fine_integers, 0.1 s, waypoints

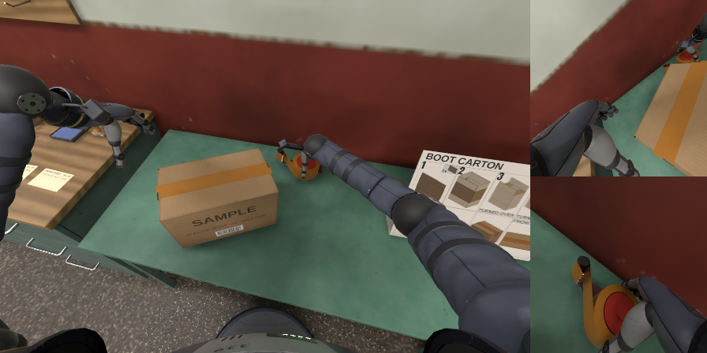R 693 -160 820, -1 0 -100, 98 -21 -1, 96, tips 15 -15 122, 22 109 123, 4 104 126, -12 100 122, -28 100 105. L 503 315 1102, 0 0 -100, -97 24 0, 96, tips 15 12 123, 21 -105 124, 4 -106 125, -13 -107 122, -28 -105 102. Base. Head 0 52. Camera 126 1 1462, 61 0 -79, 0 -100 0
69280,-15998,82013,-24392,-19689,55,9600,1480,-1510,12178,2178,10947,12278,379,10424,12589,-1209,10030,12209,-2781,9987,10466,50340,31498,110195,19334,-24724,48,9600,1535,1242,12292,2146,-10536,12404,419,-10648,12522,-1253,-10705,12175,-2772,-10467,10200,0,0,0,5,9075

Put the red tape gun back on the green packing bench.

69166,-16091,80298,-24411,-19722,14,9181,1278,1492,12579,2067,8705,12895,451,9165,12666,-1238,9575,12254,-2789,10072,10437,50272,31368,110162,19221,-24775,26,9600,1546,1175,12321,2151,-10551,12399,423,-10666,12519,-1250,-10721,12170,-2761,-10473,10214,-1,5,6,18,9059
